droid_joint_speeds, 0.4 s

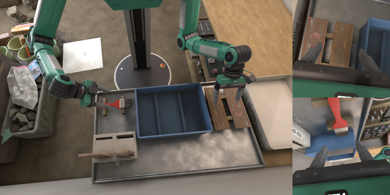R joints 22 41 -29 107 82 -79 124, 513 -174 898, -1 68 -74, -100 -1 0, 70. L joints 10 4 19 116 11 -94 165, 569 387 906, 57 1 -82, 1 -100 0, 94. Torso joints 699. Base. Camera 815 12 1570, -40 0 -92, 7 100 -3

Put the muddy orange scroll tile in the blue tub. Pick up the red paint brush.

[-0.02, 0.00, -0.01, -0.02, -0.01, 0.02, -0.03, 0.36, 0.01, -0.07, 0.04, -0.02, -0.05, 0.03, -0.08, 0.15, -0.001, 0.000, 0.000, 0.000]
